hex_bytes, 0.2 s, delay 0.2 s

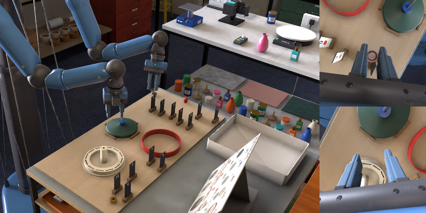R -137 911 1346, -3 99 11, 98 1 20, 44. L 19 893 1548, -10 90 -43, -94 6 34, 21. Base. Camera 1066, 3 54 84, 100 -6 0

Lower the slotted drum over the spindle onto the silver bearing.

71273083B7EE6FF47E8659BE97689E840808706FE3800800800
